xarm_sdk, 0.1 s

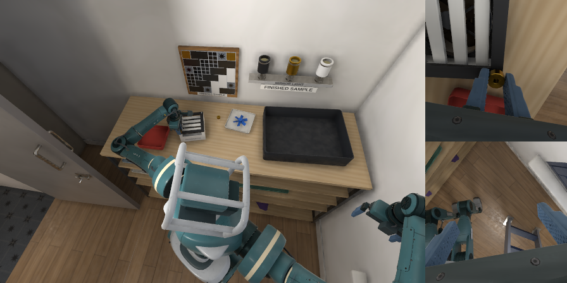R 362 -441 283, 0 0 -100, 0 -100 0, 110. L 286 485 105, 0 0 -100, -81 -59 0, 21. Base. Camera -67 -175 1055, 37 41 -84, 66 -75 -7
right.set_servo_cartesian([361.6, -441.4, 282.9, 180.0, 0.0, -0.1])
right.set_gripper_position(850)
left.set_servo_cartesian([286.3, 484.9, 105.5, -179.9, 0.0, -53.8])
left.set_gripper_position(165)
base.move(0.0, 0.0, 0.0)

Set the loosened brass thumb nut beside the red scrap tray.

right.set_servo_cartesian([361.4, -441.2, 283.1, 180.0, 0.0, -0.1])
left.set_servo_cartesian([286.3, 484.9, 107.5, -179.9, 0.0, -35.3])
left.set_gripper_position(0)
base.move(-0.1, 0.2, 0.0)
